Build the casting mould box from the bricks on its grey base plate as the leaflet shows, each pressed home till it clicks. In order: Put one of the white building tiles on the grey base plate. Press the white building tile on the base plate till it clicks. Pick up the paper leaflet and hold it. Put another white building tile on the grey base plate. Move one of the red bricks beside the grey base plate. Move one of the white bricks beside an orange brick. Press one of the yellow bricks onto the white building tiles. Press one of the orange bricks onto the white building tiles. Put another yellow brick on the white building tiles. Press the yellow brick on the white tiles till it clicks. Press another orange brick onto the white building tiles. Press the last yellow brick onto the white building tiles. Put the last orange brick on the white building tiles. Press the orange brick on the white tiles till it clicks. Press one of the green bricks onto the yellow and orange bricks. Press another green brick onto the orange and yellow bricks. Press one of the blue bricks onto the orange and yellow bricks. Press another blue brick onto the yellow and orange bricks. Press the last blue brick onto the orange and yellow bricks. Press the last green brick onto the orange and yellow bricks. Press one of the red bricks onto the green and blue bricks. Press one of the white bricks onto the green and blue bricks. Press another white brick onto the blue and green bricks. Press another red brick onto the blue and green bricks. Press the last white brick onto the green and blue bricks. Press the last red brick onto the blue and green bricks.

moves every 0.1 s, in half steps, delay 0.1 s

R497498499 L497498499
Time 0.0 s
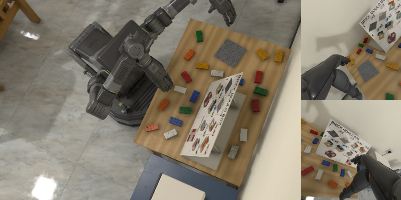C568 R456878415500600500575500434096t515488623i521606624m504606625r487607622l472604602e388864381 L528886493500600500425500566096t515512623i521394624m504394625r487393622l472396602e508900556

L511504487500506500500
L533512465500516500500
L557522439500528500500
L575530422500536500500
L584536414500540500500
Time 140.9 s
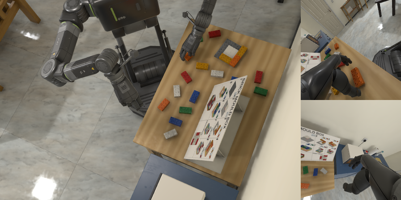C568 R433839378500600500551500414055t515512624i523581625m506581625r490540566l478539559e351828408 L488938477500600501566500575086t515504624i524403625m507403625r490460566l479461559e533870563

L498540501t500488500i500511500m500511500
L500542500t500488500i500512500m500512500
L499528498t500488500i500512500m500512500
L499514498t500499500i500501500m500503500
Lt501490500i499503500m500503499r500500499l500500499
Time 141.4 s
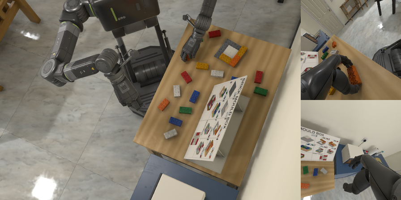C568 R433839378500600500551500414055t515512624i523581625m506581625r490540566l478539559e351828408 L488946478500600500567500575060t515492624i524417625m507416625r490460566l479461559e531874563

Lt502475497i499510499m499509498r500500497l500500498
Lt503462492i499518498m499516496l500500497
Li499518498m499517496r500500497
Lt502462491i499521497m500520496r500500497l501500498
Ll501499498
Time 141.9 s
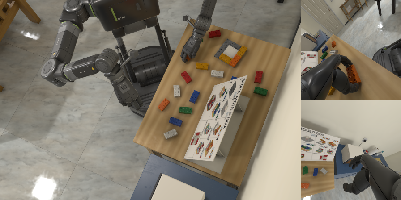C568 R433839378500600500551500414055t515512624i523581625m506581625r490540566l478539559e351828408 L488946478500600500567500575057t515489624i524416625m506416625r491460562l479461556e531874563

L499494498r500500497l501499498
L499478498l500500498
L504458500r499499497l500500498
L530446500
L561446500500498500500e530430505
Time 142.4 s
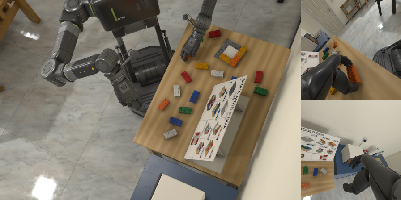C568 R433839378500600500551500414055t515512624i523581625m506581625r490540566l478539559e351828408 L489941478500600500566500575057t514489625i524417625m507417625r490459558l479460553e534868563

L593464497500496500500t504462490r500499499l500499499e498464526
L618486497500494500500e462516540
L632498499500492500500e446554535
L629502501500492500500r500499499l500499499e464548512
L599508500e490526494
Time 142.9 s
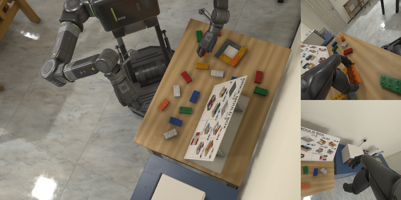C568 R433839378500600500551500414055t515512624i523581625m506581625r490540566l478539559e351828408 L516935478500600500563501578057t515489624i524417625m507417625r490458557l478459552e528870569

L566514497502498499500
L530512498t503463491i498520497r500499499
hold
L500498500t503464492i498519497m499519496
hold
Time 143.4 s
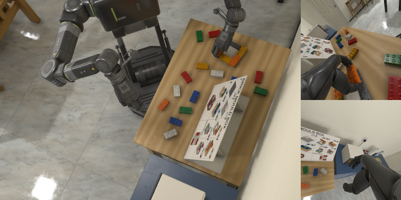C568 R433839378500600500551500414055t515512624i523581625m506581625r490540566l478539559e351828408 L528937478499600500562500579057t515489624i524417625m507417625r490457556l478458551e529871568

hold
L497510499499498498500t503465492m499518496
L497520499496498497500
L497524499
L499524498
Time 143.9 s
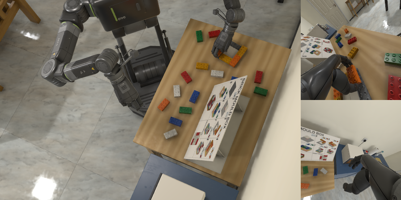C568 R433839378500600500551500414055t515512624i523581625m506581625r490540566l478539559e351828408 L528940478501600499561500579057t515489624i524417625m506417625r490457556l478458551e527873568

L499518498
L499512498
hold
hold
L498500501
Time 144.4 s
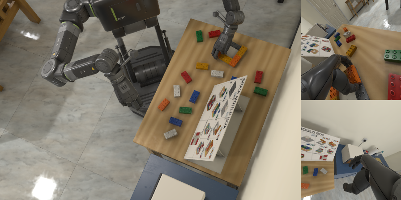C568 R433839378500600500551500414055t515512624i523581625m506581625r490540566l478539559e351828408 L528944478501600499561501579057t515489624i524417625m506417625r490457556l478458551e527874567

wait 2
L500508500
L500516500
L500520500
L500524500
L500526500t502463492
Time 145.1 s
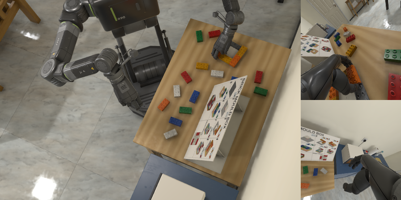C568 R433839378500600500551500414055t515512624i523581625m506581625r490540566l478539559e351828408 L528945478501600498561501579057t515490624i524418625m506418625r490457556l478458551e527875567

L501526502t503461491m500518496
L501528502i499519498
L501500497
L502500499
L501502497498500501500
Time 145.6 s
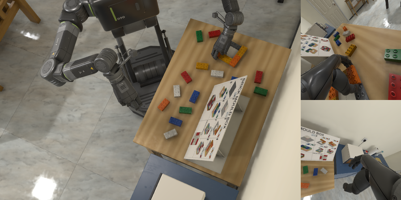C568 R433839378500600500551500414055t515512624i523581625m506581625r490540566l478539559e351829408 L528945478502600499561499579057t515490624i524418625m507418625r490457556l478458551e528874566

hold
hold
L499500498
hold
hold
hold
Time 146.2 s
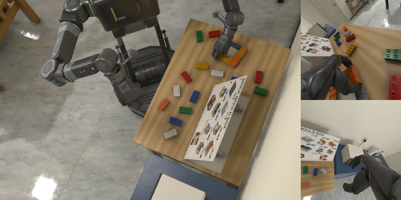C568 R433839378500600500551500414055t515512624i523581625m506581625r490540566l478539559e351828408 L528945477501600499561500579057t515490624i524418625m507418625r490457556l478458551e527875566

hold
L499500498501500502500t501478497i499510499m499510498
L499502498502502504500t500498500i500501500m500501500
Lt500501500i500499500m500499500
L500500500t500501500i500498500m500498500
Lt500501500i500498500m500498500
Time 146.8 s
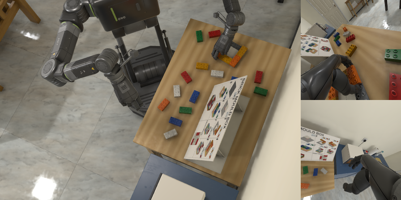C568 R433839378500600500551500414055t515512624i523581625m506581625r490540566l478539559e351828408 L528945477500600499562501579062t516493624i524416625m507416625r490457556l478458551e528875566

Lt500502500i500498500m500498500
Lt500507500i500493500m500493500r500501502l500501501
L497494499i500492500m500491500r500502506l501502505
L496476497i499495500m500494500r500501505l500501503
L492460493502496499500t500501500m499499500r500501503l501502505
